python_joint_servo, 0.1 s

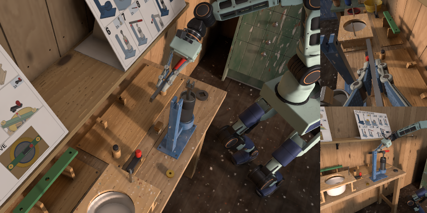R joints 15 13 -17 102 68 50 73, 626 -127 241, 75 33 -58, 51 -84 18, 9. Torso joints 190. Base. Camera 1025 488 999, -35 -54 -77, -87 49 5
arm.servo_j([0.263, 0.233, -0.296, 1.784, 1.190, 0.872, 1.269])
arm.gripper.move(0.009)
torso.move(0.190)
base.move(0.000, 0.000, 0.000)

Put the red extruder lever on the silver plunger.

arm.servo_j([0.212, 0.121, -0.289, 1.795, 1.107, 0.832, 1.366])
arm.gripper.move(0.000)
